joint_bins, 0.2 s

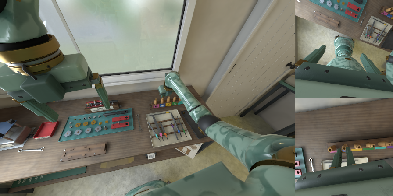R joints 43 20 -16 78 57 -107 45, 611 -298 828, 33 0 -94, -1 -100 0, 15. L joints 145 29 -105 120 158 -95 111, 339 86 1156, 1 -1 -100, 0 -100 1, 110. Torso joints 313. Base. Camera 152 -24 1349, 65 -21 -73, -30 -95 0

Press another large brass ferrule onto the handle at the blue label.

128 128 128 127 127 130 127 1 128 128 128 128 128 128 128 255 128 128 128 128
